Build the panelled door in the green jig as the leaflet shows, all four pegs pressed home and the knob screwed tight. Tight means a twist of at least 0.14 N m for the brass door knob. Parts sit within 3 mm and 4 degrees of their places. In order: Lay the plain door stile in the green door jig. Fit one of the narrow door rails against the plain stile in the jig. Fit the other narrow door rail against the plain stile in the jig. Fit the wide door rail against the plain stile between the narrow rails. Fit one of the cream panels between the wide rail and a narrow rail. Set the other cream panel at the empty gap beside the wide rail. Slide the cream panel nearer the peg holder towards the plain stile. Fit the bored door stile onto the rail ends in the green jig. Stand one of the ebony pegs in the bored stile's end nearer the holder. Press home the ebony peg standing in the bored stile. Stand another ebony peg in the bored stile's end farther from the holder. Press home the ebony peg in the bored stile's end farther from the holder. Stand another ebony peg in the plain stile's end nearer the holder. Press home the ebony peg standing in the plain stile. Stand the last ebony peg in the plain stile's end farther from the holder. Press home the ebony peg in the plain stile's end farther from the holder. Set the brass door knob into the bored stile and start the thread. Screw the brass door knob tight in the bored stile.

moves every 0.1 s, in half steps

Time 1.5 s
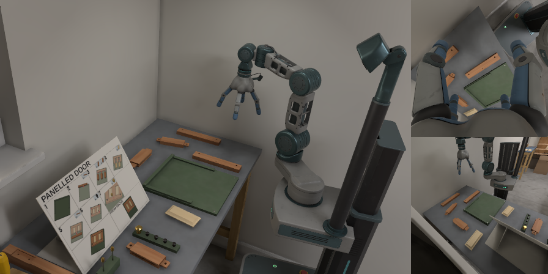C531 R558696645500600500475500403160t500407658i593500658m500593658r407500658e612640599

Rt500501500i499500500m500499500r501500500
R499494502t500512500i488500500m500488500r512500500
R499484502e492500483
R501484498t500511499i489500499m500489499r511500499e491500481
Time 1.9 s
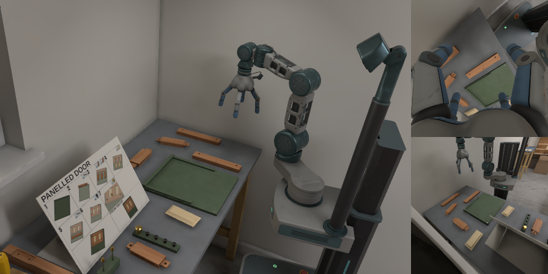C531 R558695645500600500475500403146t500418658i583500658m500583658r417500658e611640598

Rt500510499i490500499m500490499r510500499
Rt500511500i489500500m500489500r511500500
Rt500513500i488500500m500488500r512500500
Rt500513500i488500500m500488500r512500500
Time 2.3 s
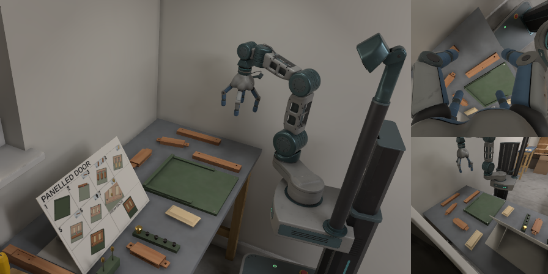C531 R558694645500600500475500403120t500432657i570500658m500570658r429500658e611640597

Rt500512500i488500500m500488500r512500500
R500492500t500512500i488500500m500488500r512500500e498492499
R500478500t500512500i488500500m500488500r512500500e498478499
R500462500t500512500i488500500m500488500r512500500e500464500
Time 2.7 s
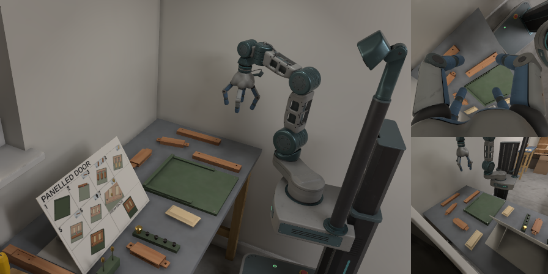C531 R558690645500600500475500403091t500447657i557500658m500557658r443500658e611638597

R500454500t500505500i488500500m500488500r512500500e500458500
R500456500t500504500i495500500m500495500r505500500e500458500
R498464499t500502500i495500500m500495500r505500500e500458500
R500478500t500506499i493500499m500493499r507500499e500472500
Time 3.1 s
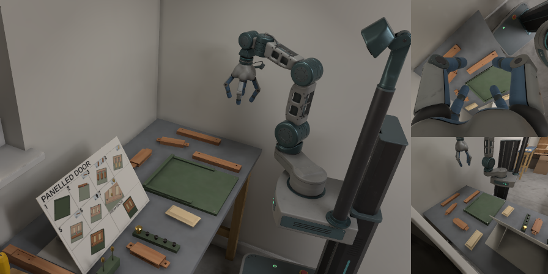C531 R558682645500600500475500403077t500452657i548500658m500548658r452500658e611629597

Rt500502500i497500500m500497500r503500500
R500500500i499500500m500499500r501500500
Rt500498500i502500500m500502500r498500500
Rt500499500
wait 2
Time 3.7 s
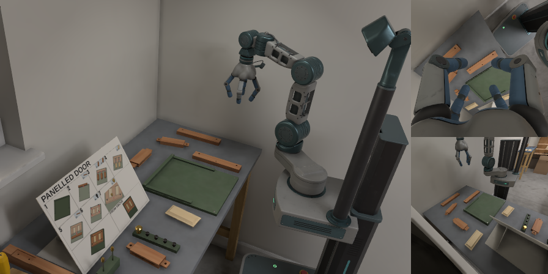C531 R558681645500600500475500403074t500453657i547500657m500547657r453500657e611628597

R497502501
R494504504500502500500
R489504504e488500497
R484506506502504501500e481500494
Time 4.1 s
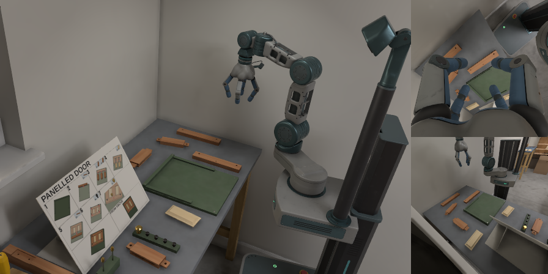C531 R556682646500600500474500403075t500453657i547500657m500547657r453500657e609628597

R480508506502504501500e478500495
R477510507501504503500e475500493
R474512510503506503500e471500491
R470516508503506503500e467500490
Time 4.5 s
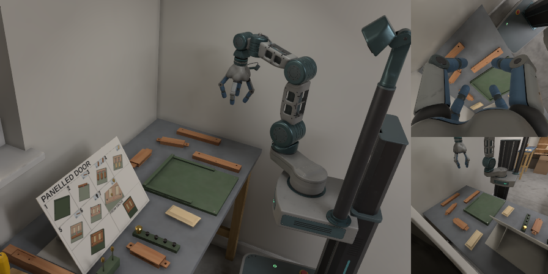C531 R551685647498600502470501405075t500453657i547500657m500547657r453500657e604628596

R468516508503506503500e464500488
R468516508503508503500e460500486
R467518505503510503500e459502484
R467522505503510503500e458502481
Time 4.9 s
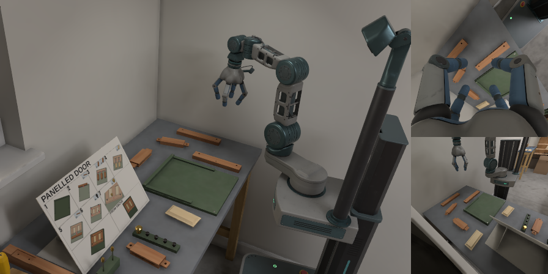C531 R544689649496600503464502407075t500453657i547500657m500547657r453500657e595628593

R468522503502510505500e460500477
R469522501504510506500e461500474
R471522500504512506500e463502470
R477524498504514506500e466502469
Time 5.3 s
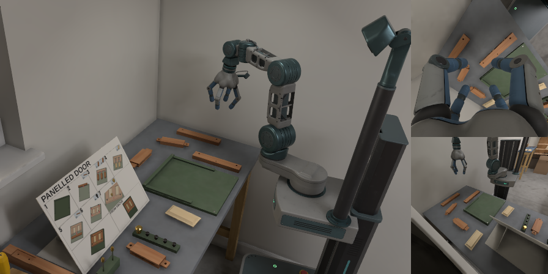C531 R537694649492600506456502410075t500453657i547500657m500547657r453500657e587628589

R480524500506514507500e468502468
R487522501505516509500e474502466
R492522499505516509500e476504465
R496522498507516510500e481504465
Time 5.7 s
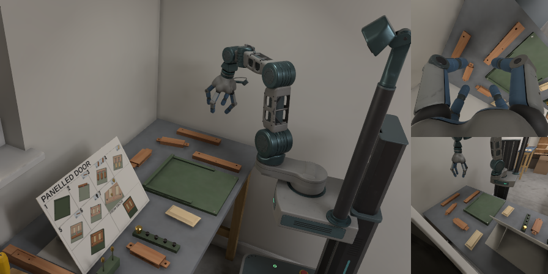C531 R535699649487599510446501416075t500453657i547500657m500547657r453500657e581629582

R501522498507518510500e487504466
R509520500507518510500e491504465
R516520503506518511500e495504467
R522516505506520511500e501504470
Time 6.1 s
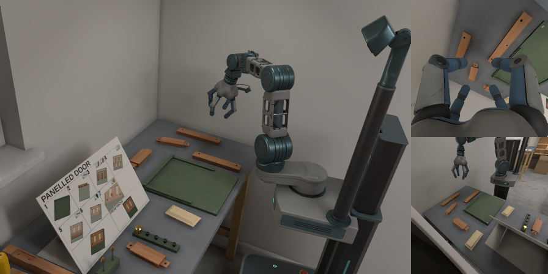C531 R536703650480597516435500424075t500453657i547500657m500547657r453500657e578630575

R529512513508522510500e506504472
R536510518510524511500e510504474
R541508521509524513500e513504475
R545506522509524513500e514502478
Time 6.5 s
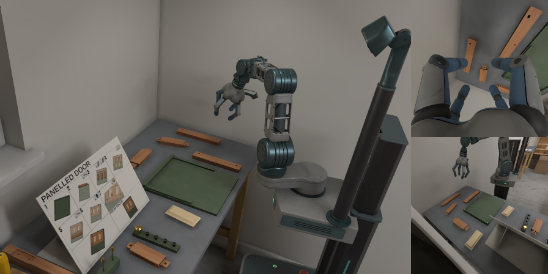C531 R544705654475593527423498436075t500453657i547500657m500547657r453500657e580631570

R547502523510524511500e517506481
R547502521511522509500e518504480
R549500518511520509500e519502482
R547502517509518509500e518502484
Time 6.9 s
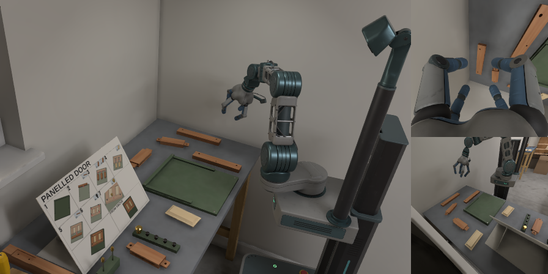C531 R554706658473589538414496449075t500453657i547500657m500547657r453500657e584631566

R544502515507516508500e517504488
R539500511506514507500e516504490
R533498509506512505500e514502489
R529498509505510504500e513500491
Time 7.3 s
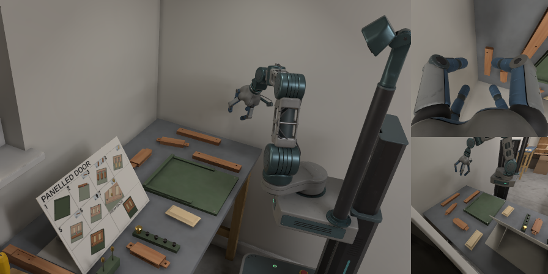C531 R562706661472585544410493457075t500453657i547500657m500547657r453500657e588632564

R522500505503508503500e510502493
R515500505503506503500
R510500502
hold
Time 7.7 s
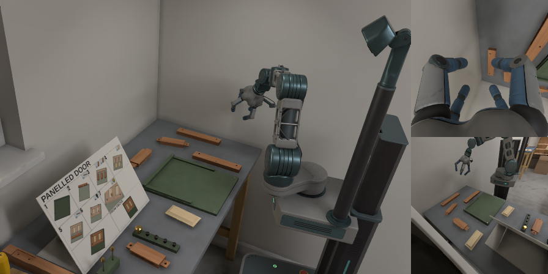C531 R565706662472584547409492460075t500453657i547500657m500547657r453500657e589632563

hold
hold
B504500504
B516500514
B531501529
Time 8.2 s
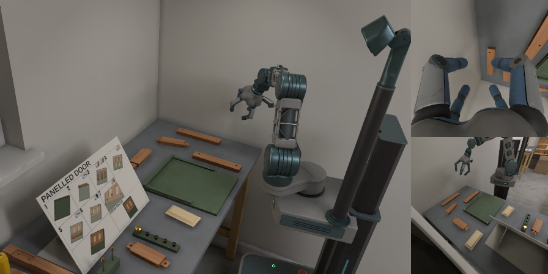C531 R562705661471584546409492459075t500453657i547500657m500547657r453500657e586632563

R491502500 B544502541
B550502545
B549502543
R501500498 B542502537
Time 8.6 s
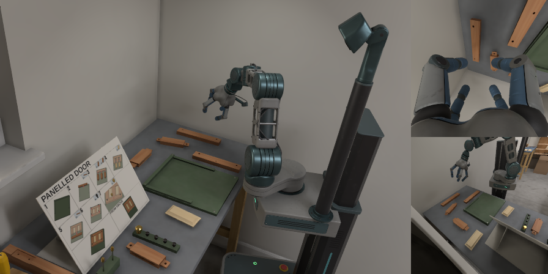C531 R526706654466584542416492447075t500453657i547500657m500547657r453500657e565632559

B530501526
R504498500 B514500511
R507498503
hold
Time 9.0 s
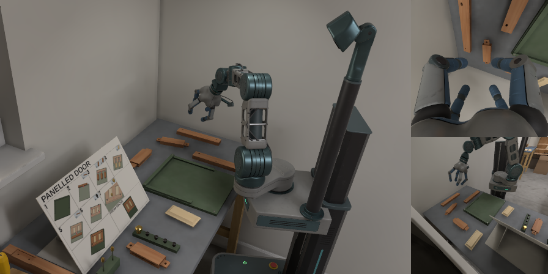C531 R514706650464584540418492443075t500453657i547500657m500547657r453500657e557632557

hold
hold
R503508508500502500500
R505518518
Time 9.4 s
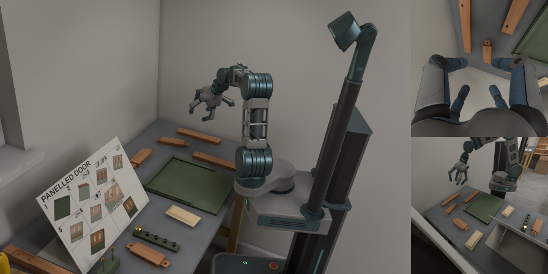C531 R515706650464584540418492443075t500453657i547500657m500547657r453500657e557632558

R506534536498506499500
R510550551498508499500
R513564563499510497500
R514574570499512497500
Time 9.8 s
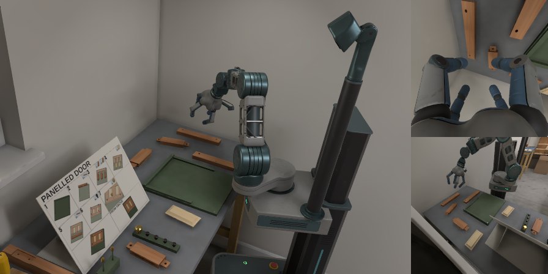C531 R517716660467585541415492448075t500453657i547500657m500547657r453500657e555636568

R514576570499514497500
R513574568500512500500
R513568559500510500500
R512558551499510497500
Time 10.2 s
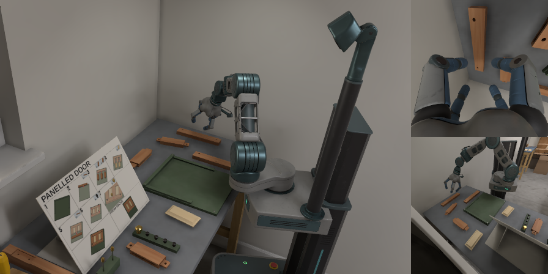C531 R520732674471586542411493455075t500453657i547500657m500547657r453500657e552644584

R509542539
R505526522500504500500
R502512510
hold
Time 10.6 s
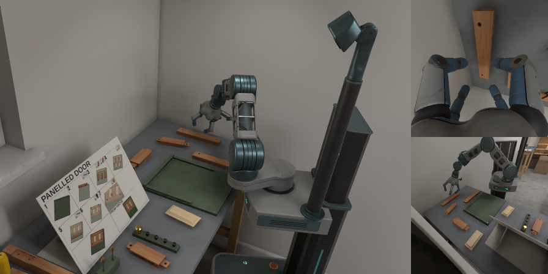C531 R521739680474586543409493458075t500453657i547500657m500547657r453500657e550648590

hold
hold
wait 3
R497508503494500495500i499500500m500499500r501500500
R494520508483500488500
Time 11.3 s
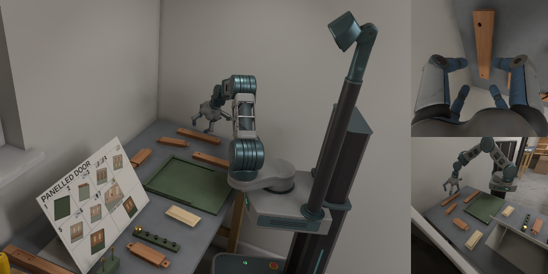C531 R521739680475587542409494459075t500453657i547500657m500547657r453500657e550648591

R488538517469500482500
R483550523461500476500
R482556525457500474500
R484558521461500476500
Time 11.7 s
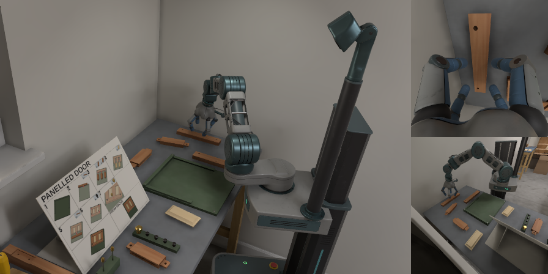C531 R518749684490598516408498460074t500453657i546500657m500546657r454500657e541657609

R490554513471500482500e467564573
R492546507481500489500
R497536503492500494500
R499528502497500497500t500504500i495500500m500495500r505500500
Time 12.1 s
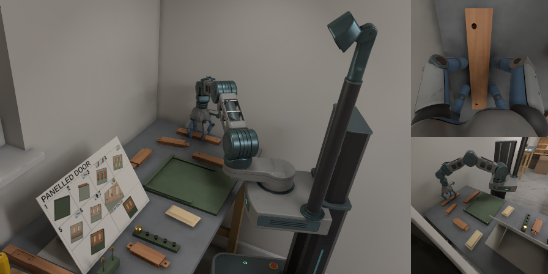C531 R517760686500600500408500460074t500453657i546500657m500546657r454500657e536668621

R500516500
Rt500505500i495500500m500495500r505500500
Rt500504500i495500500m500495500r505500500
Rt500504500i495500500m500495500r505500500
Rt500501500i499500500m500499500r501500500
